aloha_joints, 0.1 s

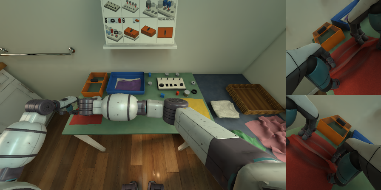R joints 70 -2 -88 90 15 -87 81, 559 321 21, 0 0 -100, 99 15 1, 38, tips 21 29 153, 30 88 155, 6 87 154. L joints 7 40 13 110 46 -64 -6, 558 486 21, 1 0 -100, -99 15 -1, 39, tips 21 -28 153, 30 -87 154, 6 -88 154. Torso joints 509. Base. Head 0 52. Camera 169 -1 693, 62 0 -79, 0 -100 0
[0.123, 0.698, 0.230, 1.917, 0.804, -1.124, -0.108, 0.33, 0.021, -0.028, 0.153, 0.030, -0.087, 0.154, 0.006, -0.088, 0.154, 1.229, -0.033, -1.536, 1.570, 0.256, -1.517, 1.421, 0.32, 0.021, 0.029, 0.153, 0.030, 0.088, 0.155, 0.006, 0.087, 0.154, 0.509, 0.000, 0.000, 0.000, -0.002, 0.909]

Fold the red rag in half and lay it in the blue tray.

[0.124, 0.695, 0.229, 1.913, 0.804, -1.118, -0.111, 0.26, 0.021, -0.033, 0.153, 0.030, -0.084, 0.154, 0.006, -0.083, 0.154, 1.228, -0.034, -1.540, 1.564, 0.252, -1.512, 1.422, 0.24, 0.021, 0.034, 0.153, 0.030, 0.082, 0.155, 0.006, 0.083, 0.154, 0.509, 0.000, 0.000, 0.000, -0.001, 0.908]
